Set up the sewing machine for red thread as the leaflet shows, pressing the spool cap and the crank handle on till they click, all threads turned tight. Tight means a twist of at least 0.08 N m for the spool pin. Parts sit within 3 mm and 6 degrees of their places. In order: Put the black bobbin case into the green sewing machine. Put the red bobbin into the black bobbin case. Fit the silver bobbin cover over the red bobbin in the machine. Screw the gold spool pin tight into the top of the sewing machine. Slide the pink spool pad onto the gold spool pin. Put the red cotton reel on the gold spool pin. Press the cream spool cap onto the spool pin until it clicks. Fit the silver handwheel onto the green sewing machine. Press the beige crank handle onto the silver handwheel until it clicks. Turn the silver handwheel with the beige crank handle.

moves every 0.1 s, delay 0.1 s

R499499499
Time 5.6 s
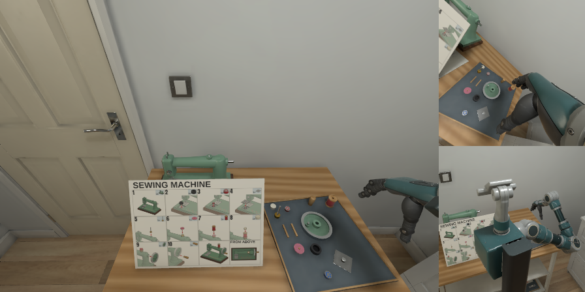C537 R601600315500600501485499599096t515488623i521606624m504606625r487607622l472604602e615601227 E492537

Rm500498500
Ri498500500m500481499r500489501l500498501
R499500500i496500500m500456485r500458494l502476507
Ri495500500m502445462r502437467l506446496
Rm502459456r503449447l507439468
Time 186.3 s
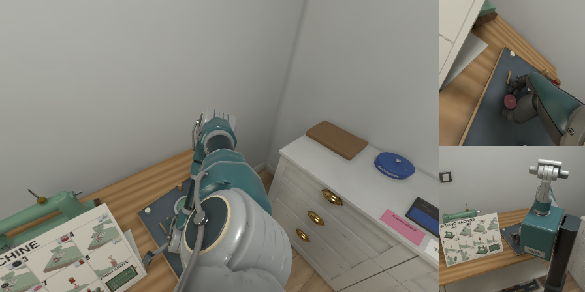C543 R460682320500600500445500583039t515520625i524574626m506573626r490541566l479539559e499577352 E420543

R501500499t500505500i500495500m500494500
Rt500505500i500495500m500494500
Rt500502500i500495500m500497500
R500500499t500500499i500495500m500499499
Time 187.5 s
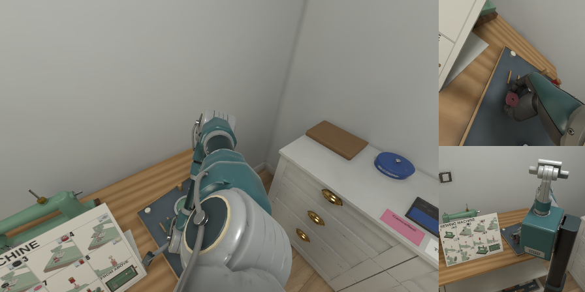C543 R460682319500600500445500583017t516530624i523563625m506561624r490540564l479539557e499577352 E420543

Ri500498500m500498499r500500497l500500498
Rt500507498i500498500m500496499r500500497l500500498
Ri500498500l500500498
R500499500t500504499i500499500m500498500r500500499l500500499
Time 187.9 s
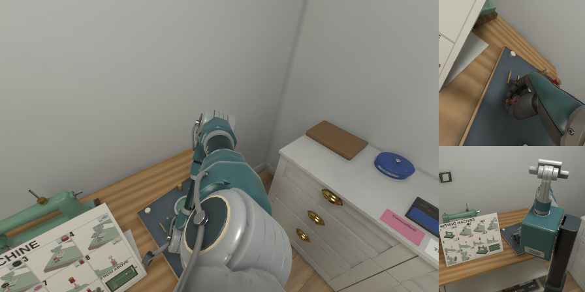C543 R460682320500600500445500583010t516535623i523558624m506560624r490540560l479540554e499577352 E420543

R500498500t500499500i500501500m500501500r500500501l500500501
R500496500i500502500m500502500
R500494499t500499500i500503500m500503500
R501495499t500499500i500503500r500500501
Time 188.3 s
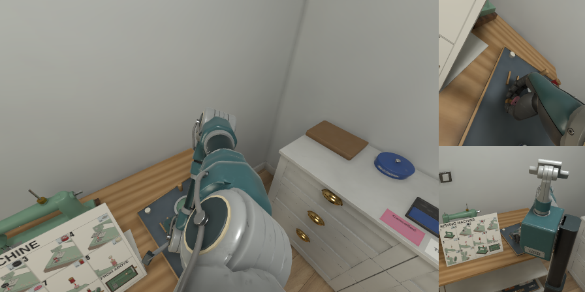C543 R460682320500600500445500583011t516533624i523558624m506560624r490540559l479540554e500576352 E420543

Rt500497500i500503500m500502500r500500502l501500501
Rt500497501i500503501m500502501l501499502
Rt499497501i500503501r500500502l501499503
Rt499498501i500503501m500502501r500500502
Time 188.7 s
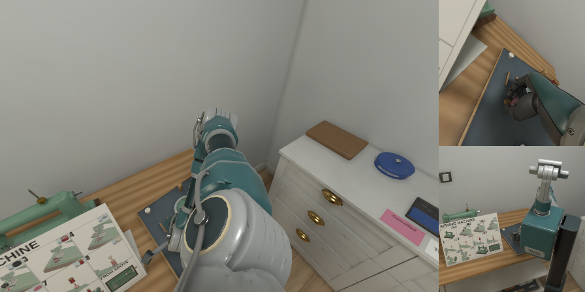C543 R460680320500600500445500583016t516532624i523562624m506563624r490540561l479540555e500576352 E420543

Rt500498500r500500502l500500502
Rt500499500r500500502l500500502
Rr500500502
Rt500496500i500504500m500504500
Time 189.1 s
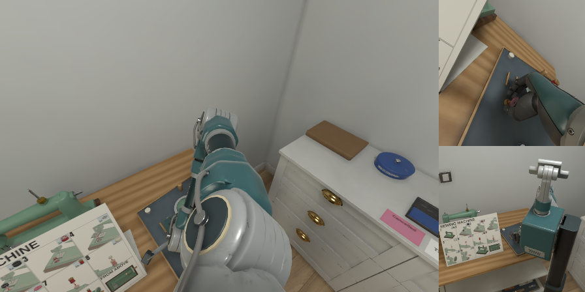C543 R460680320500600500445500583022t515529624i523565625m506565625r491540564l479539558e500576352 E420543

Rt500490500i500510500m500510500l500500501
Rt500486500i500514500m500513500
Rm500510500
Rt500494500i500505500
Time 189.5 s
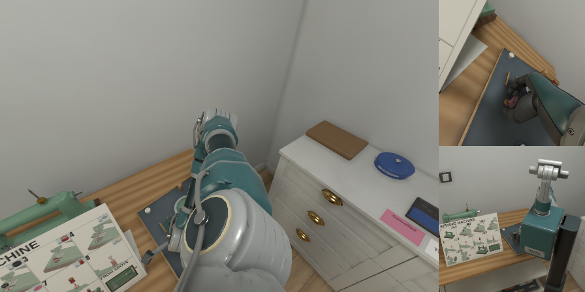C543 R460680320500600500445500583039t515520625i523574625m506574625r491540565l479539560e500576352 E420543

hold
hold
hold
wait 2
R500490499t500502500i500498500m500498500
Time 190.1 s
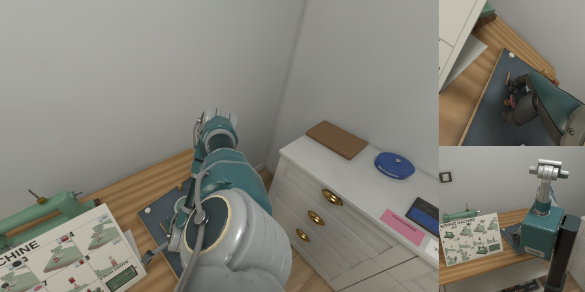C543 R460680320500600500445500583050t515514625i523579625m506579625r491540566l479539560e500576352 E420543

R501482500499499501500
R502483502496496504500
R504489504493492507500
R505495506491489508500
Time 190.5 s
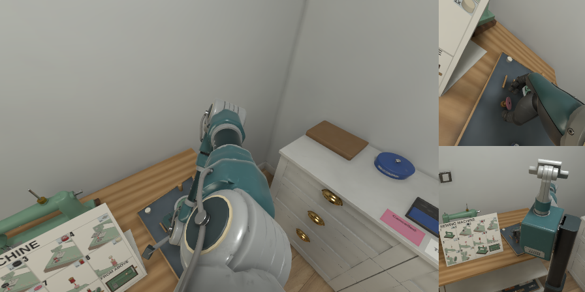C543 R460675321496600496441501581047t515516625i523577625m506577625r491540566l479539560e505571353 E420543

R505498506491489509500
R505499507491489509500
R505499507491489509500
R505499507491488509500
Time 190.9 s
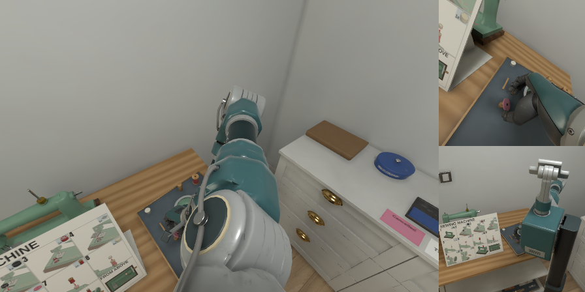C543 R461674323487598484430503571047t515516625i523577625m506577625r491540566l479539560e517563354 E420543

R504499506491489509500
R504499505492491508500
R503499504494493505500
R502499502497495503500
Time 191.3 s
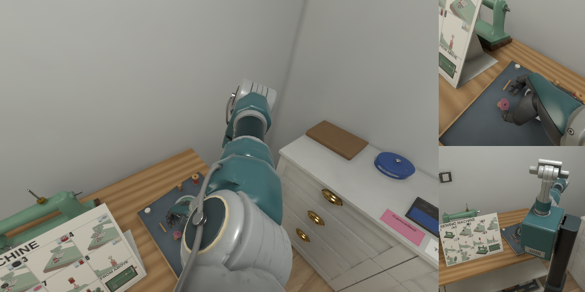C543 R463673325478592468419501558047t515516625i523577625m506577625r491540566l479539560e522558353 E420543

R500499500498497502500
R500499499
hold
hold
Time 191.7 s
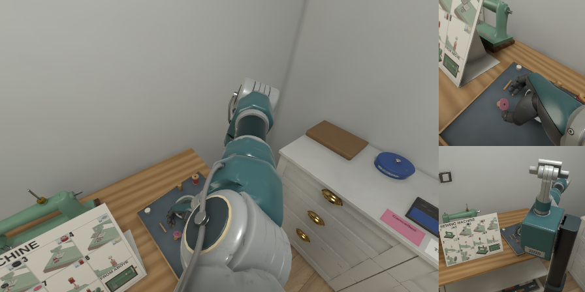C543 R463673326478591465417501555047t515516625i523577625m506577625r491540566l479539560e524557353 E420543

hold
R500499498501500500500
hold
R500499499e505501499
Re509502498
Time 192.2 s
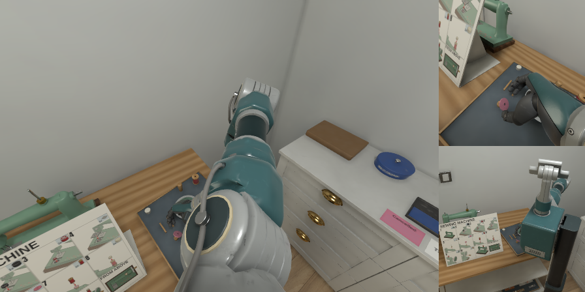C543 R463673326478591465417501555047t515516625i523577625m506577625r491540566l479539560e524557353 E420543

Re511503497
R499498499e513503497
R499498499e514504496
Re514504495
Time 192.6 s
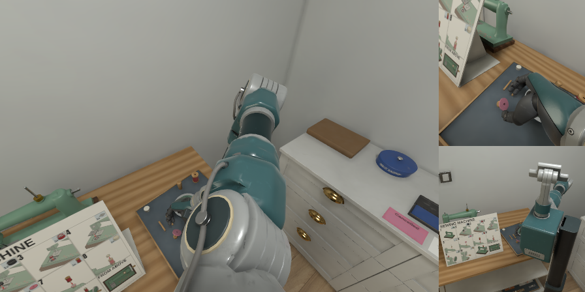C543 R463668326478591465417501555047t515516625i523577625m506577625r491540566l479539560e528554352 E420543

Re516505494
Re517506493
Re516506493
Re514506493
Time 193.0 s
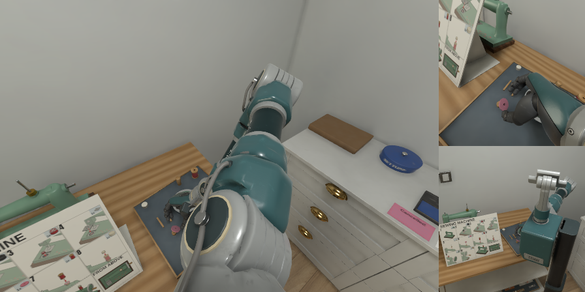C543 R463660326478591465416501555047t515516625i523577625m506577625r491540566l479539560e534548350 E420543

Re512506493
Re511506493
Re510505493
Re508504493
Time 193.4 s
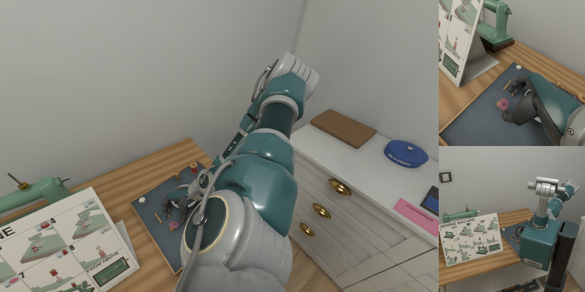C543 R463651326478591465416501555047t515516625i523577625m506577625r491540566l479539560e540542347 E420543

Re508504493
R499500499e507504493
Re506504493
Re505503494
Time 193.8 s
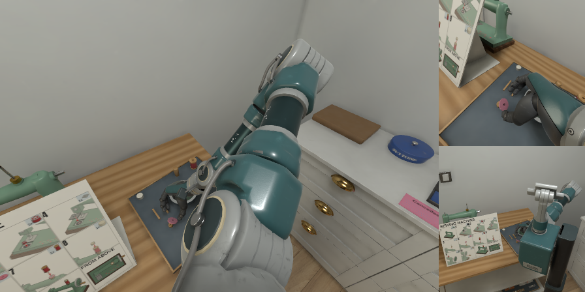C543 R463643326478591465417501555047t515516625i523577625m506577625r491540566l479539560e542535344 E420543

R499500499e504503496
Re503503497
hold
hold
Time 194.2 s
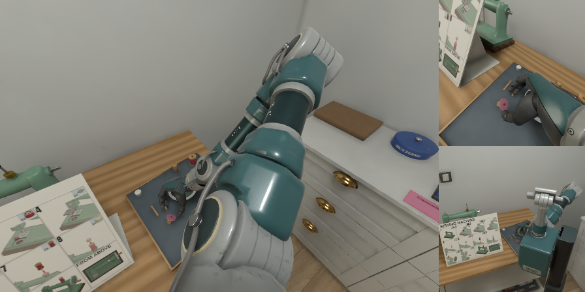C543 R463638326478591465416501555047t515516625i523577625m506577625r491540566l479539560e544531342 E420543

hold
hold
R500502499498499501500
R500504500497497502500e517517496
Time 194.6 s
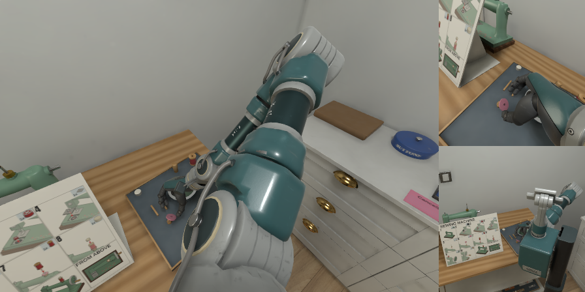C543 R463638326478591465416501555047t515516625i523577625m506577625r491540566l479539560e544530342 E420543

R500506501495495504500e528529492
R499507500494493506500
R500507500494493506500
R499506499494494505500
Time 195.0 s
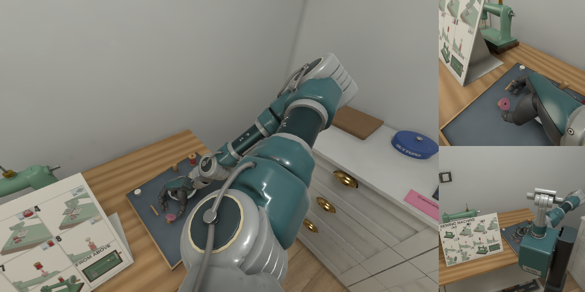C543 R463640326476587458413500549047t515516625i523577625m506577625r491540566l479539560e554541339 E420543

R499504498496496503500
R499503499498497502500
hold
hold
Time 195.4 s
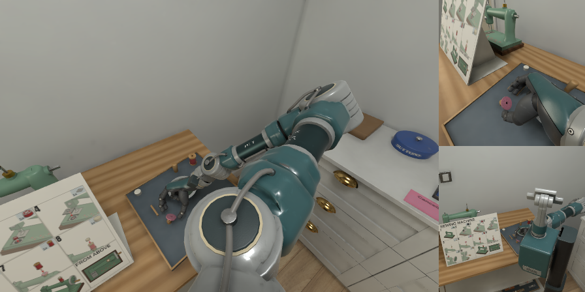C543 R463642326474583450410498543047t515516625i523577625m506577625r491540566l479539560e561552335 E420543

R499499499
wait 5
R499500499
hold
hold
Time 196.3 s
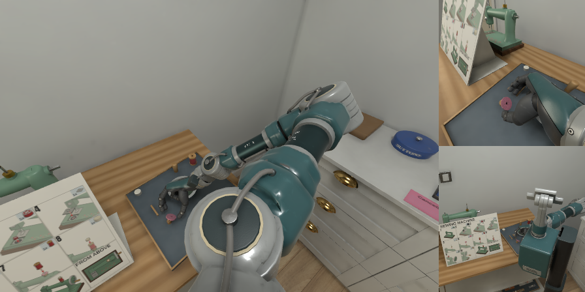C543 R462642326474583450410498543047t515516625i523577625m506577625r491540566l479539560e561553335 E420543

R499500499
R499502499500500501500
R499504498499500501500
R499505497498500501500
R499505497498500502500
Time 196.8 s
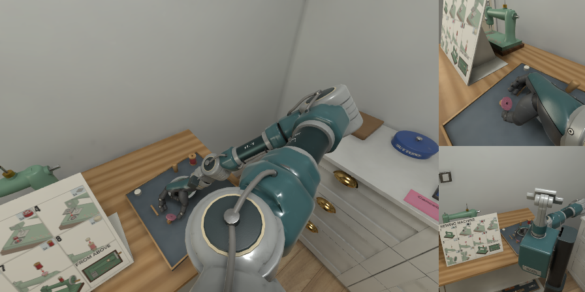C543 R462643326474583450410497543047t515516625i523577625m506577625r491540566l479539560e561555335 E420543

R499505497498500502500
R499505496
R498505496
R498503497
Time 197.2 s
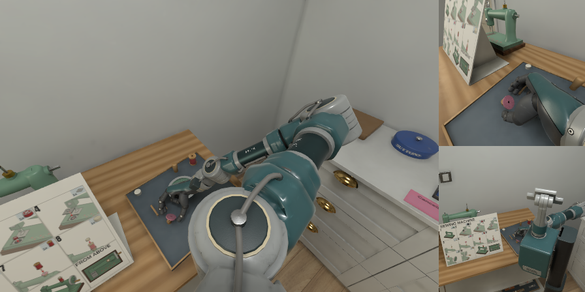C543 R462645324472580447410496543047t515516625i523577625m506577625r491540566l479539560e563559334 E420543

hold
hold
hold
Rt500505500i500495500m500495500
hold
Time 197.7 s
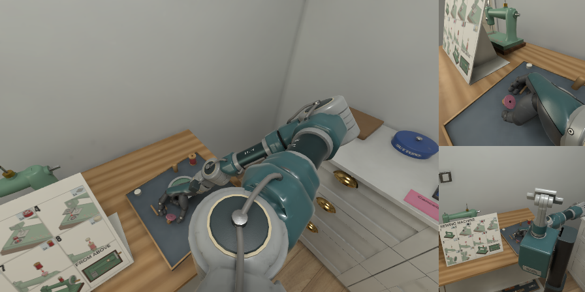C543 R462646324472580447410496543046t515516625i523577625m506577625r491540566l479539560e562560334 E420543

Rt500505500i500495500m500495500
Rt500504500i500495500m500495500
Rt500505500i500495500m500495500
Rt500505500i500495500m500495500
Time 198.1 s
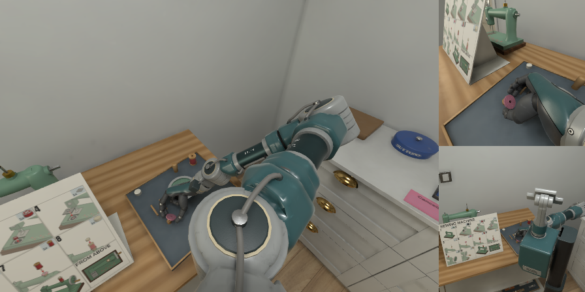C543 R462646324472580447410496543035t515521625i523571625m506571625r491540566l479539560e562560334 E420543

Rt500505500i500495500m500495500
Rt500500499i500495500m500499500
Ri500494500
Rt500506499i500499500m500497499
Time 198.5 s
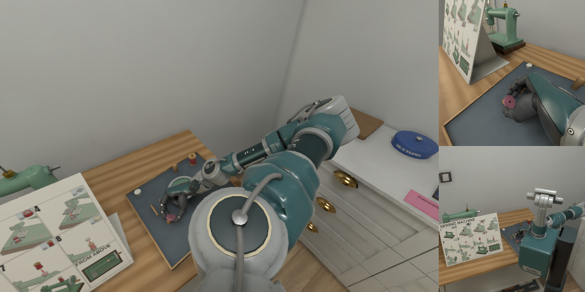C543 R462646324472580447410496543028t515524625i524565626m506568626r491540566l479539560e562560334 E420543

Rt501512498i500499499m500495498r499500498l500501498
Rr500500497l501500497
R499500499t500509499i499497499l501500497
Rt500507499r500500497l501500497
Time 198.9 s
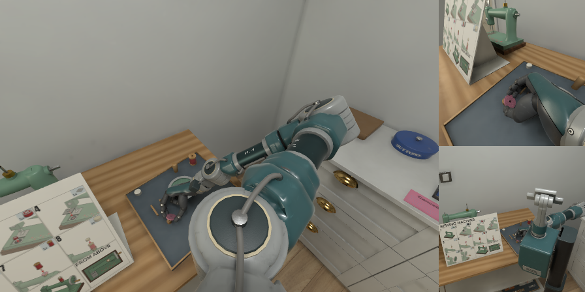C543 R462646324472580447410496543025t516526624i524565625m507568626r490540563l479539557e562560334 E420543

Rr500500497
Rl500500498
Rr500501497l500500498
R500499499
R500494499e499493501
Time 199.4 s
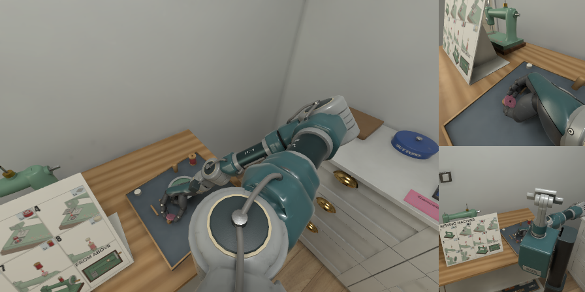C543 R461646324472580447410496543025t516526625i523565625m507568625r491540560l479539554e562560334 E420543

R499487499t500508498m500494498r499501499l500501499e498486502
R499480499r499501499e499480500
R499475499t500509498r499501498l500501499e501477499
R500473499i500496499l500501499e501476499
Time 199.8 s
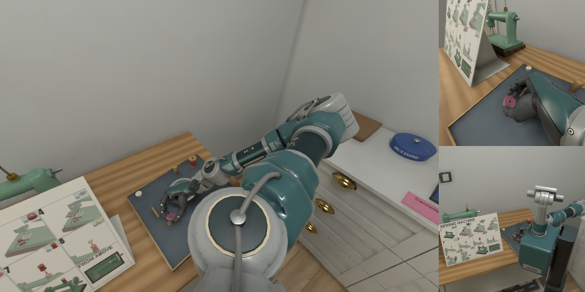C543 R461645324472580447410497543025t516526625i523565626m507567625r490541558l479540553e562558335 E420543

R500476499r500501499l500501499e501479499
R499482499r500501499l500501499e500484500
R499484499r500501499e500486499
R499482499e500484499
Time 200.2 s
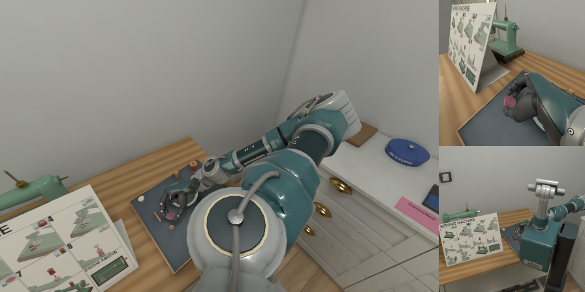C543 R461644324472580447410496543025t516526625i524565625m507567625r490542557l478542552e562557335 E420543

R500478499e501480499
R500477499e501479499
R499478499e500480500
R499478499t500510498e500480500
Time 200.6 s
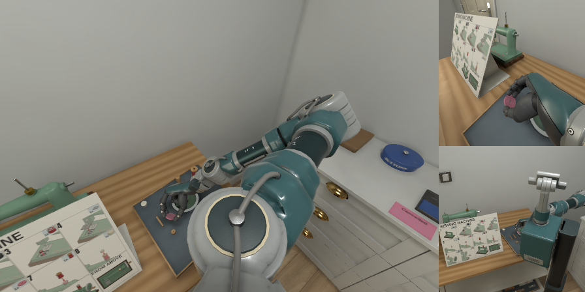C543 R462645324472580447410496543025t516526625i524565625m507567625r490543556l478542551e562558334 E420543

R499478499e500480500
R500481499e500484499
R500486499m499494498e500487499
R499491499e499493500
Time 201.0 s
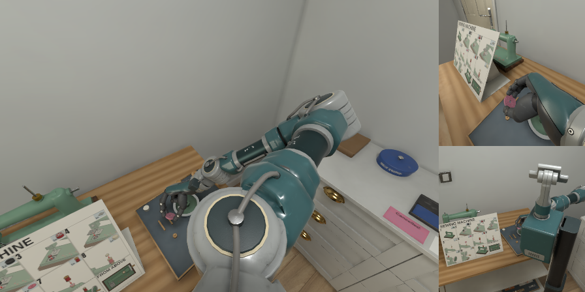C543 R461644323472580447410497543025t516526625i524565625m507567625r490543556l478542551e562556335 E420543

R499496499e500497500
Re501501499
hold
hold
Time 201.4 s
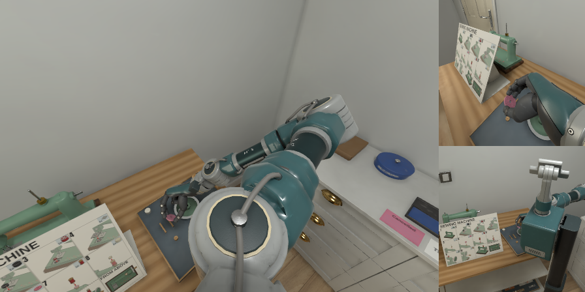C543 R461647324472580447410496543025t516526625i524565625m506567625r490543556l478542551e562560335 E420543

hold
R490497502501501501500
R479495505503503501500
R467492509504505502500
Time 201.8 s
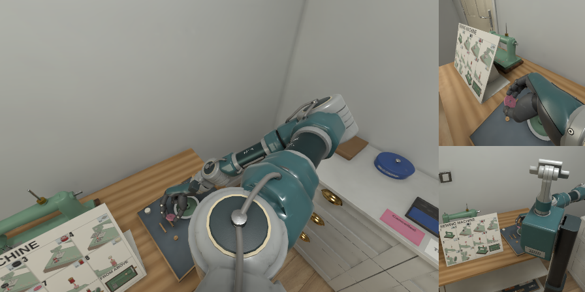C543 R460646324471580448410496543025t516526625i524565625m506567625r490543556l478542551e561559335 E420543

R459490511505506503500
R453488512506507503500
R450487511507508503500
R449485509507508503500
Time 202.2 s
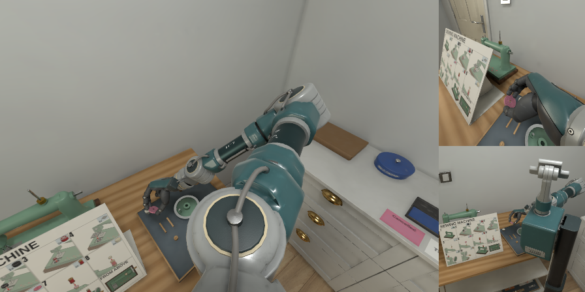C543 R444642329464582456414489550025t516526625i524565625m506567625r490543556l478542551e547556344 E420543

R450484507507508502500
R450483505507508501500
R450483505507508500500t499510497i499495498
R450482504507508499500
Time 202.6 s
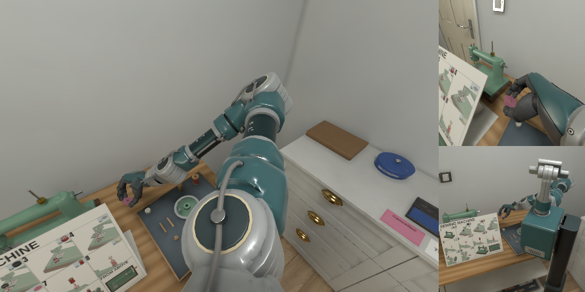C543 R422636333457585469421482558025t516526625i524565625m506567625r490543556l478542551e528555352 E420543

R451481504507508497500
R451480503507509496500
R450479503507509495500
R450478502508510494500
